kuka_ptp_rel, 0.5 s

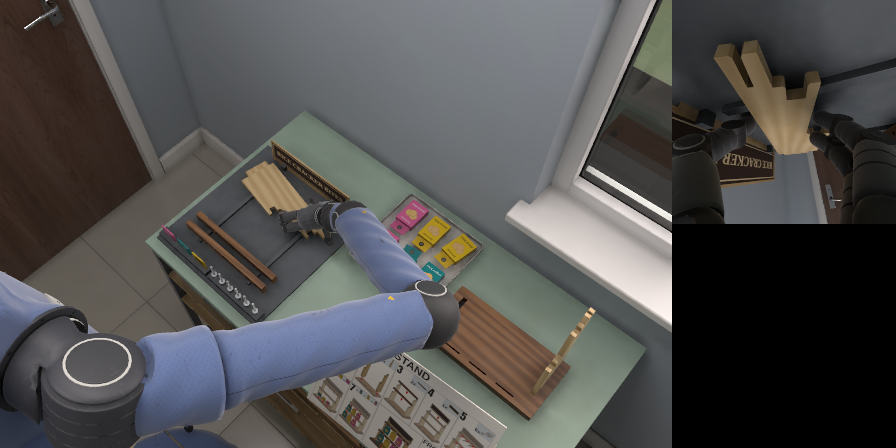R joints 63 35 -103 85 -20 -1 -17, 815 -19 37, 26 62 -74, -85 51 13, 73, tips 0 -49 176, 15 47 178, -15 46 178. Torso joints 903. Base. Camera 18 -694 1620, 44 31 -85, 52 -85 -4

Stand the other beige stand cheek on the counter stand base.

PTP_REL {A1 -0.15, A2 0.13, A3 0.19, A4 0.24, A5 0.18, A6 -0.56, A7 0.44}
GRIP(51.5)
SET_thumb({thumb_x 0.0, thumb_y 12.2, thumb_z 0.0})
SET_index({index_x 0.0, index_y -11.8, index_z 0.0})
SET_middle({middle_x 0.0, middle_y -12.3, middle_z 0.0})
